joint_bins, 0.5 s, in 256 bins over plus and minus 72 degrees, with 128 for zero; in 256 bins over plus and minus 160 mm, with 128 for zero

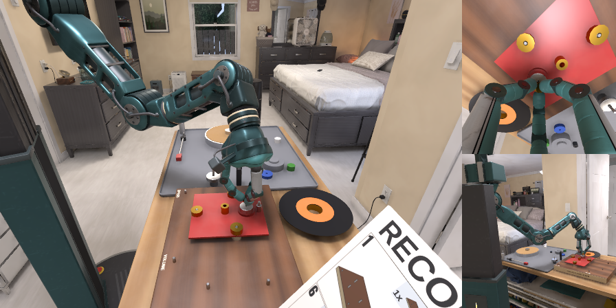R joints 56 40 78 -25 -86 -145, 346 -482 99, 0 0 -100, 12 99 0, 7, tips 0 -13 152, 9 5 150, -11 6 151. Torso joints 751. Base. Camera 115 -830 423, 43 77 -47, 87 -49 -1

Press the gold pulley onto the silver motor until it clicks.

128 128 125 128 131 129 0 128 128 128 127 128 127 128 128 128 128 128 128 128
